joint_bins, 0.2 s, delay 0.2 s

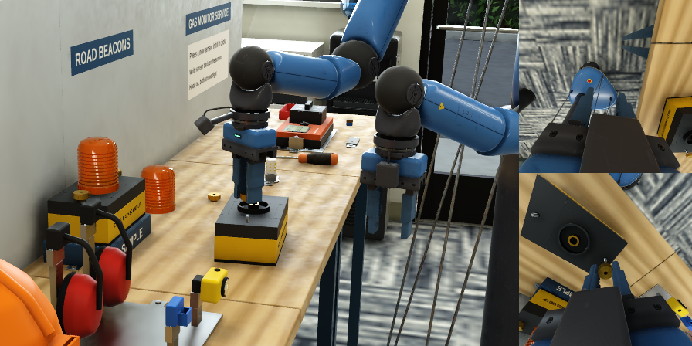R joints -30 30 72 0 -102 -168, 541 45 978, 0 0 -100, -30 95 0, 26. L joints 9 -6 119 0 -113 36, 379 264 972, -1 0 -100, 71 -71 0, 43. Torso joints 807. Base. Camera 1061 1412 1426, -35 -90 -27, -93 36 3

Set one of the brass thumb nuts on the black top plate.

128 128 122 128 134 128 0 128 128 128 128 128 128 116 128 128 128 128
